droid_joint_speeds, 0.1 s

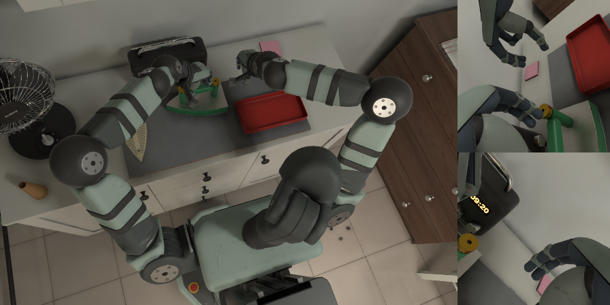R joints 155 19 43 111 50 -12 -2, 511 -135 217, 0 -1 -100, 100 -7 0, 41, tips 13 12 105, 20 66 106, 5 66 105, -9 34 56. L joints 144 19 47 100 19 -29 -50, 494 6 218, 0 0 -100, -50 87 0, 41, tips 13 -12 105, 20 -66 106, 5 -66 105, -8 -34 55. Torso joints 630. Base. Camera 42 139 1016, 28 -18 -94, -30 -95 10

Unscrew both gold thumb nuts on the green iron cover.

[-0.24, -0.40, 0.09, -0.30, 0.04, -0.01, 0.29, 0.63, -0.010, -0.172, 0.030, 0.000, 0.072, 0.010, 0.000, 0.077, 0.020, 0.000, 0.000, 0.010, -0.38, -0.05, -0.22, -0.71, -0.56, -1.03, -1.14, 0.63, -0.010, 0.172, 0.030, 0.000, -0.072, 0.010, 0.000, -0.077, 0.020, 0.000, -0.010, 0.020, 0.000, 0.000, 0.000, 0.00]
